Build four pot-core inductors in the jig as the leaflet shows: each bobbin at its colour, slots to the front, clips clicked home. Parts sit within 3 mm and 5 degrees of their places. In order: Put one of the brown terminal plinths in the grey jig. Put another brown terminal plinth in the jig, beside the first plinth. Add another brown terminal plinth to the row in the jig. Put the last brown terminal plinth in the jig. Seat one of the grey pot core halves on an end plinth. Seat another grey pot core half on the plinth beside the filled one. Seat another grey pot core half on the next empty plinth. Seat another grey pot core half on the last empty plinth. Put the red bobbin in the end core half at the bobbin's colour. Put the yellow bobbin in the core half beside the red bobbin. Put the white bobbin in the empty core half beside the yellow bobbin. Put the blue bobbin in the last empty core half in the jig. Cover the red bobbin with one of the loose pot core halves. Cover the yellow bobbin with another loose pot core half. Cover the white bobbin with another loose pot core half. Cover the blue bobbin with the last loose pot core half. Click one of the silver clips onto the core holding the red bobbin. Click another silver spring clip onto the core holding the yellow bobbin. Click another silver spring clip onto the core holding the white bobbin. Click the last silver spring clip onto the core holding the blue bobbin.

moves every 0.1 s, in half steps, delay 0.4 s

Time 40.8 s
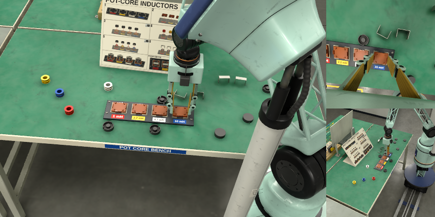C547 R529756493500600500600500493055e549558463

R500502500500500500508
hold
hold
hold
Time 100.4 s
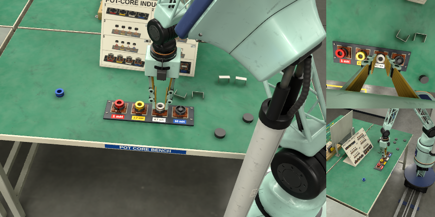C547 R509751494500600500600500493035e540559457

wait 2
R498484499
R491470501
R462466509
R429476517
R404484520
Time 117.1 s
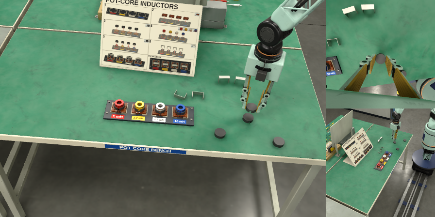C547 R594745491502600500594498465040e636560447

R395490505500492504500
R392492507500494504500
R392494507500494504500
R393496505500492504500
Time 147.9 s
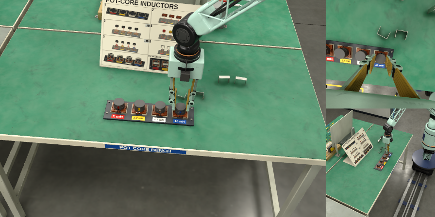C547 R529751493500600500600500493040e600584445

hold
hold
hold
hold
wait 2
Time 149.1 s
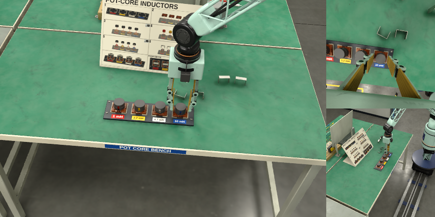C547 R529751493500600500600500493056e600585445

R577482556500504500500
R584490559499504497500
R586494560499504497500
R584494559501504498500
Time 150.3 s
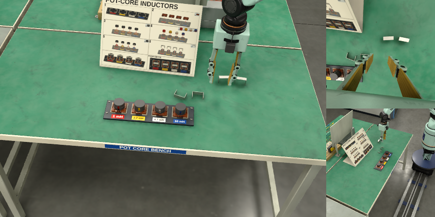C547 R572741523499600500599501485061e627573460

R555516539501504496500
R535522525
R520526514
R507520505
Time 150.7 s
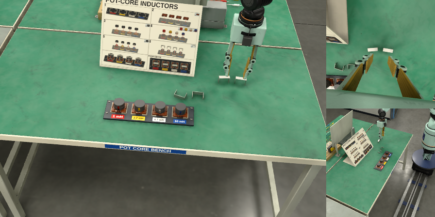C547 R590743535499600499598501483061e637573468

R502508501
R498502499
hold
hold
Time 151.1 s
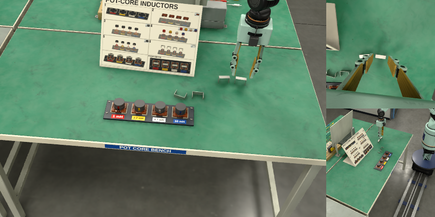C547 R597748540500600499598500481061e640576473

hold
R500500500
R500502500
R500512500
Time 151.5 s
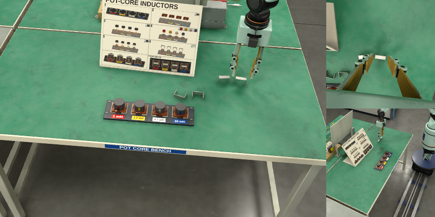C547 R597748540500600500598500481061e639576474

R498524499
R497532501
R500532500
R500524500
R500512500
R500506500
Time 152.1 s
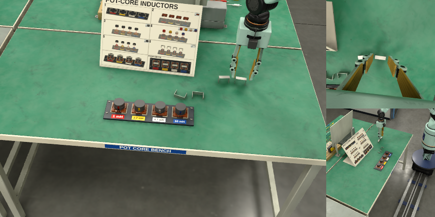C547 R596751540500600500598500481061e639578475

hold
hold
R500500500500500500471
hold
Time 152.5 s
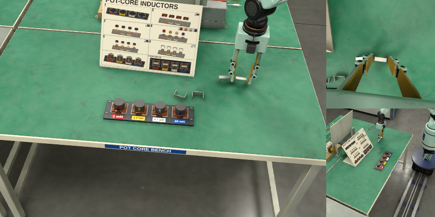C547 R596756540500600499598500481061e637580477

hold
hold
hold
hold
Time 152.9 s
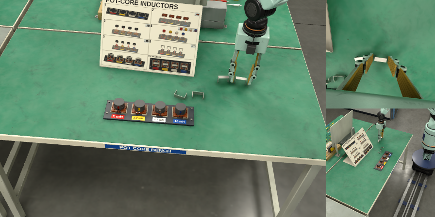C547 R596756540500600500598500481059e637581477

R498480499
R493460497
R474436490
R450428485500498500500
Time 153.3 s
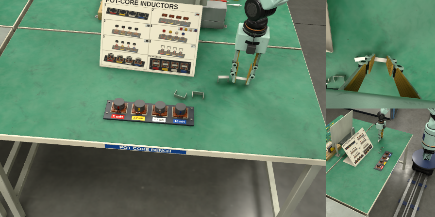C547 R596756540500600500598500481045e637581477

R430428476
R415440470499498497500
R403456468498498499500
R399464466
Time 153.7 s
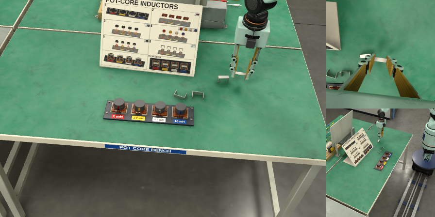C547 R593746539499600500598501481045e638576473

R397470466499496502500
R396474465
R396480465
R396486465499498504500
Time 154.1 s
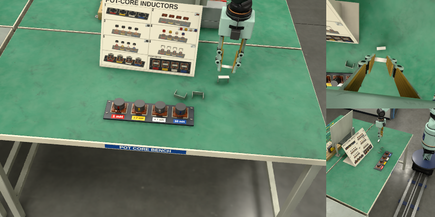C547 R574734532501600500598499483045e632573464

R394490464499496504500
R394490464
R394494464499498502500
R394496464
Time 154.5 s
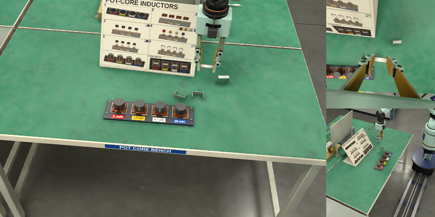C547 R552728525502600500599498484045e621575458

R391502465500496504500
R391504465
R394506464
R394508464500498504500
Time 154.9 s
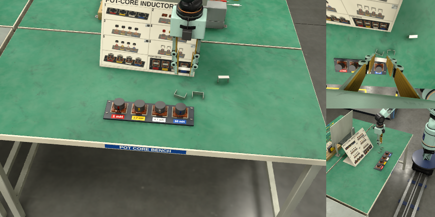C547 R529726517502600500599498486045e609582453

R393514466500496504500
R393518466
R397526466501498503500
R401530467
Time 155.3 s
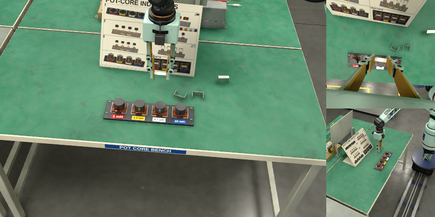C547 R505726509502600500599498488045e595592450

R412538472500498504500
R431542479
R456544487500498504500
R478542496
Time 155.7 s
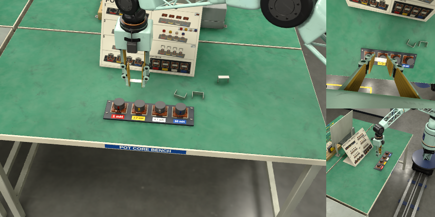C547 R483730502502600500600498490045e581608447

R493528502
R499514502
R502504501
hold
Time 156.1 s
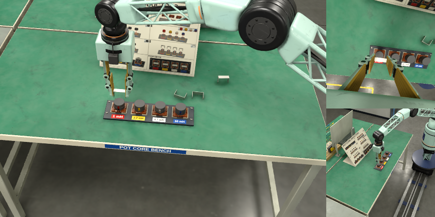C547 R470739497502600500600498492045e571624445

hold
R500502500
hold
hold
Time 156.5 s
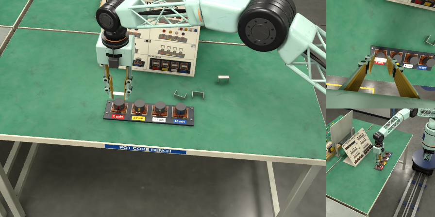C547 R470742497500600500600500492045e570625445

hold
R498508499500498500500
R498518499
R498522499
R500520500
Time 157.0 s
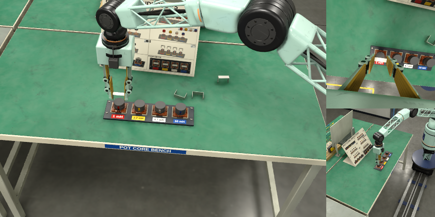C547 R470742497500600500600500492045e570625445

R500522500
R500530500
R499528502
R499520502
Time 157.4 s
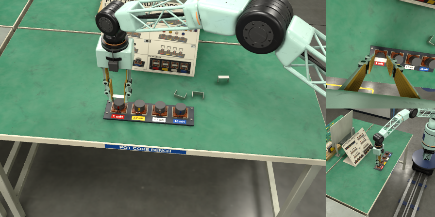C547 R469746497500600500600500492045e569627445

R500514500
R500514500
R500516500
R500520500
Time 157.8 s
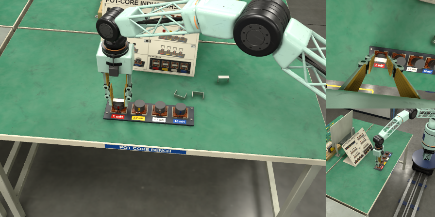C547 R469751497501600500600499492045e569629446

hold
hold
R500514500
R500510500
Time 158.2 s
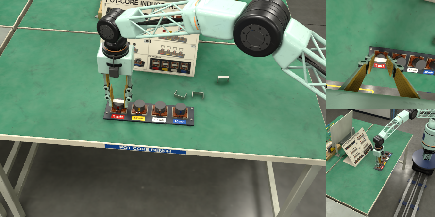C547 R469752497500600500600500492045e568630446

hold
hold
R500502500
R500494500
hold
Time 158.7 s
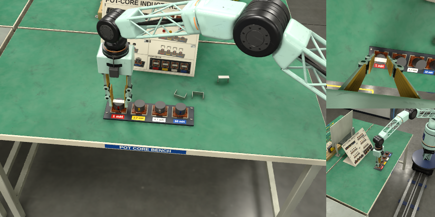C547 R469752497500600500600500492045e568630446

R500494500
hold
hold
hold
R500500500
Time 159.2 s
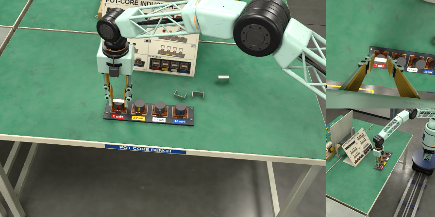C547 R469751497500600500600500492045e569629446

R500504500
hold
R500504500500500500515
hold
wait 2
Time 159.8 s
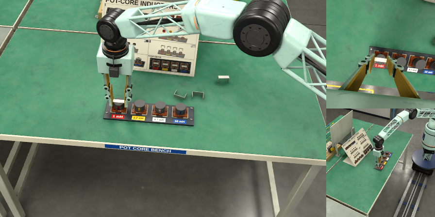C547 R469752497500600500600500492045e568630446

hold
hold
hold
hold
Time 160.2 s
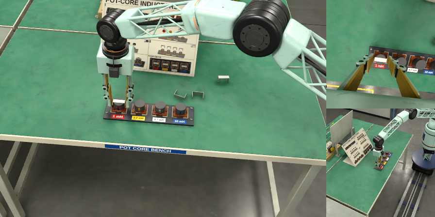C547 R469752497500600500600500492056e568630446

R500484500
R504470501
R524458510500498500500
R548460519
R574466530
R589478535498498499500
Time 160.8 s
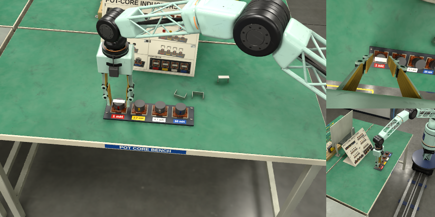C547 R469750497500600500600500492060e569629446

R597488538498496499500
R597490538
R599492539499496497500
R598494541
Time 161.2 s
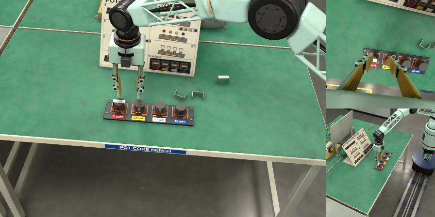C547 R481743502500600501600500494060e576617447

R598496541500498496500
R596498540500498496500
R597498538500496496500
R598498541
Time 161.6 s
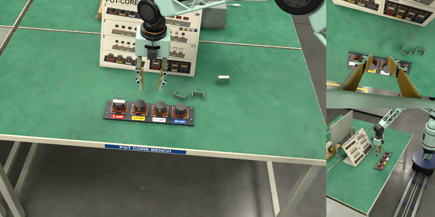C547 R502741511498600500600502497060e588602452

R599500539499498497500
R597502538499496497500
R597502538
R596502540501498496500
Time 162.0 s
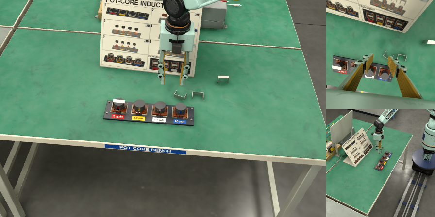C547 R524741519499600500600501499060e600593457

R598504541501498496500
R597506538499496497500
R594508540
R593510537500498496500
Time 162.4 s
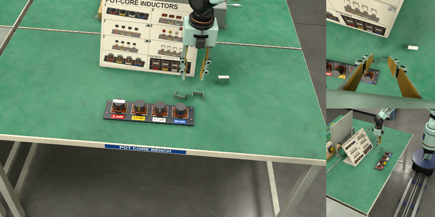C547 R545741528499600500600501501060e612586462

R580512532501498496500
R565514526
R545518518
R523522511
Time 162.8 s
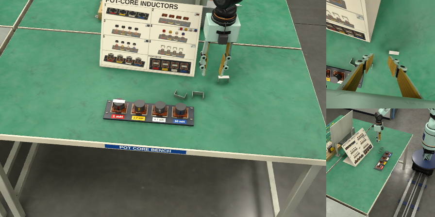C547 R565743536499600499600501503060e623581468

R509518504
R502512501501498498500
hold
R500502500
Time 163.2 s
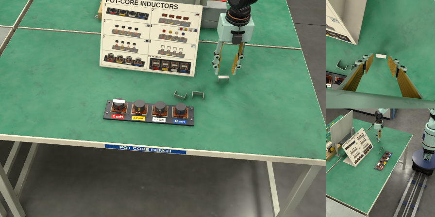C547 R578746541499600500600501504060e630580472

hold
hold
hold
hold
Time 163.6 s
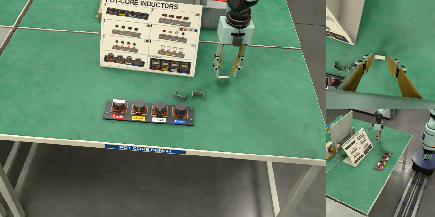C547 R579748541500600500600500505061e630582473

R496512500
R494524500
R496534500
R497530501500502500500
R499522502
R500514500
hold
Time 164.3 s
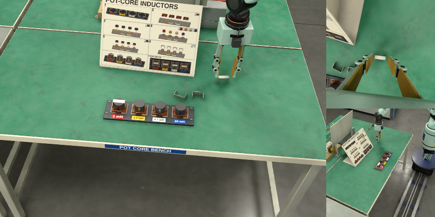C547 R578751541500600500600500505060e629584474

hold
R500500500
R500500500500500500471
hold
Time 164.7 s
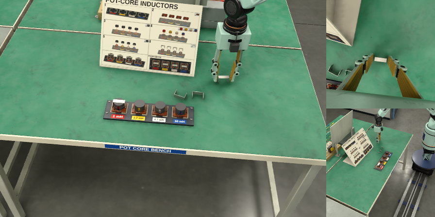C547 R578756542500600499600500504061e627587476

hold
hold
hold
hold
hold
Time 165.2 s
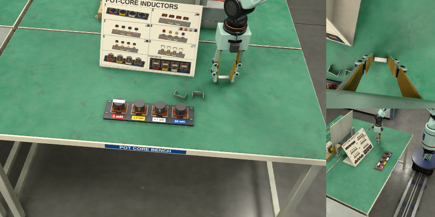C547 R578756541500600500600500504058e627587476

hold
R498484499
R491464496
R470446484500502500500
R446442472
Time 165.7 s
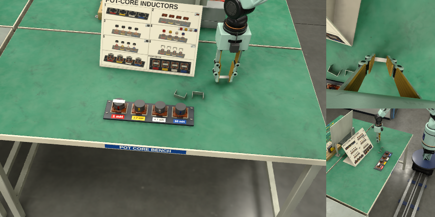C547 R578756542500600500600500504045e627587476

R427448462501502498500
R414460455499504497500
R407472452498504499500
R405476452
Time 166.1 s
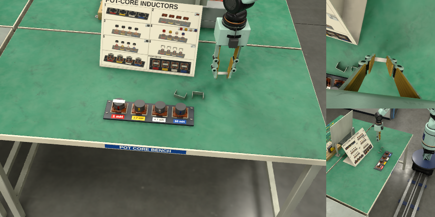C547 R573748539499600500600501503045e628583473

R405482452499502502500
R404486449499504504500
R404488449499504504500
R403490451
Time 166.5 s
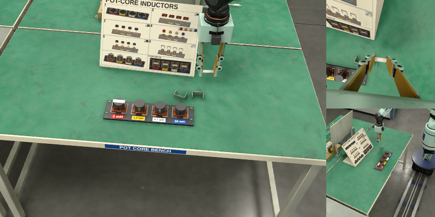C547 R555739530501600500600499501045e620581464

R403494451499504502500
R403498451
R403500451501504503500
R404502449
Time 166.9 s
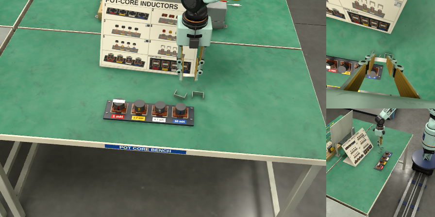C547 R537736520501600500600499498045e609584457

R405506452500502504500
R409508453499504504500
R419512459
R432516465
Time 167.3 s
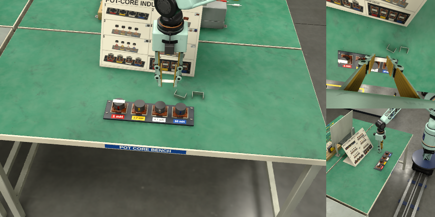C547 R513735508502600500600498495045e597591451

R453520477500502504500
R473524487
R489520496
R498510499
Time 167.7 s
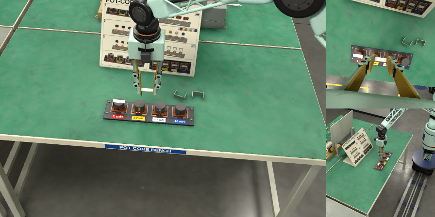C547 R495737498502600500600498493045e586600445

R502504501
hold
hold
hold
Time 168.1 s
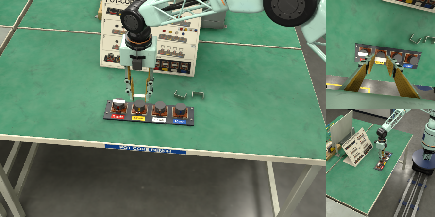C547 R489741496501600500600499492045e582605444

hold
R499510502
R499518502500498500500
R499522502
R502520501
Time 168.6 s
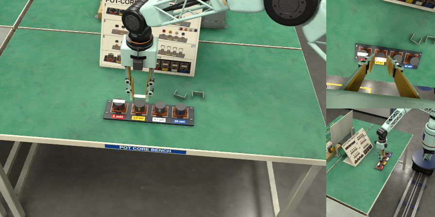C547 R489742496500600500600500492045e582605444

R502526501
R500530500
R498526499
R500520500
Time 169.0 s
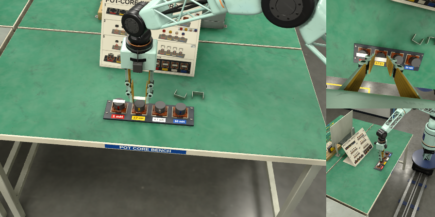C547 R489745496500600500600500493045e581607445

R500516500
R500520500
R500524500
R500526500
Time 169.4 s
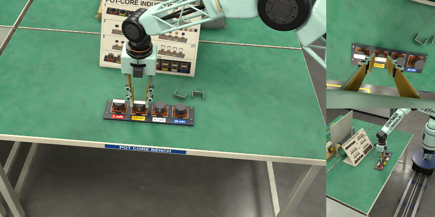C547 R489751496500600500600500493045e580609445

R499526502
hold
R499522502
R500518500
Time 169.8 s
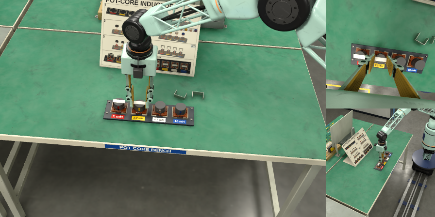C547 R489751496500600500600500493045e579610446

hold
hold
R499506502
R501496503
R502494501
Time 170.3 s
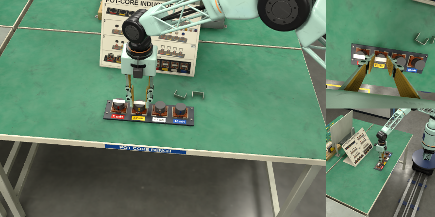C547 R489751496500600500600500493045e579610446

R500494500
hold
hold
hold
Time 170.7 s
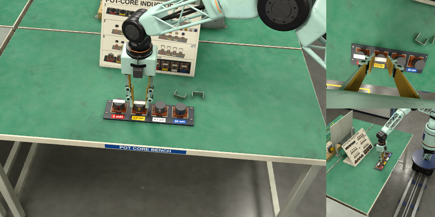C547 R489751496500600500600500493045e580609446

R499500502
R501504503
hold
R500504500500500500515
hold
